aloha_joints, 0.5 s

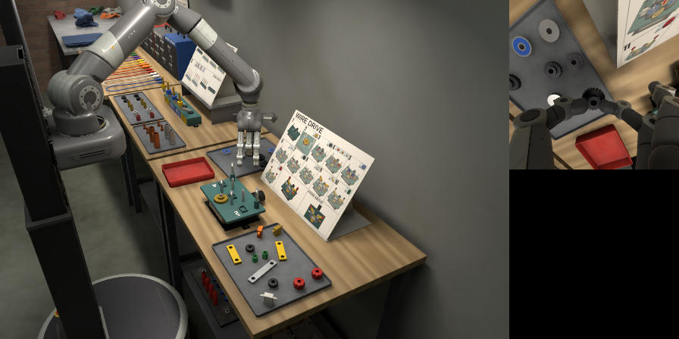R joints -29 54 -37 96 30 52 80, 637 13 97, 0 -1 -100, -54 -84 1, 16, tips 0 -21 158, 30 98 174, 0 18 160, -30 107 171. Torso joints 867. Base. Camera -6 -1231 863, 40 75 -52, 89 -47 1
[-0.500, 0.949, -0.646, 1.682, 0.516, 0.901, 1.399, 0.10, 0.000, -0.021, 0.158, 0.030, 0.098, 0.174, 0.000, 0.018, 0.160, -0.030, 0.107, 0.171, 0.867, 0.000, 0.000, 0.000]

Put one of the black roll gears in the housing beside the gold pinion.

[-0.435, 0.728, -0.713, 1.910, 0.425, 0.886, 1.223, 0.01, 0.000, -0.011, 0.153, 0.030, 0.095, 0.176, 0.000, 0.003, 0.152, -0.030, 0.106, 0.171, 0.867, 0.000, 0.000, 0.000]
